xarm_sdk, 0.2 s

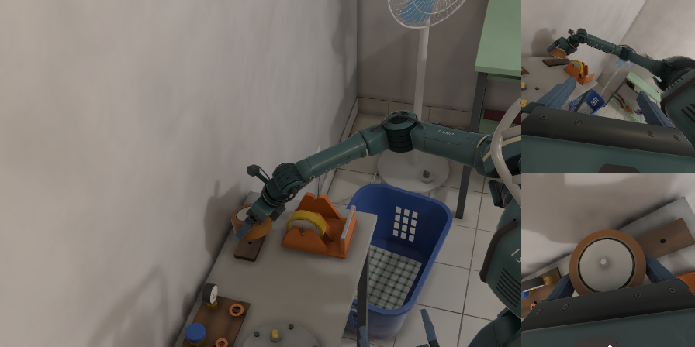R 664 -349 91, 52 -9 -85, -45 -88 -18, 101. L 344 105 292, 7 -100 -7, -94 -9 32, 110. Base. Camera 461 837 1408, 10 -72 -69, -99 -5 -9
right.set_servo_cartesian([663.7, -348.8, 91.0, -168.2, -29.7, -32.9])
right.set_gripper_position(782)
left.set_servo_cartesian([343.6, 105.4, 292.5, 102.2, -70.7, -7.5])
left.set_gripper_position(850)
base.move(0.0, 0.0, 0.0)

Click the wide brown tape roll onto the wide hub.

right.set_servo_cartesian([650.0, -354.3, 107.9, -165.1, -23.0, -39.9])
right.set_gripper_position(664)
left.set_servo_cartesian([343.3, 105.5, 292.2, 102.2, -70.7, -7.4])
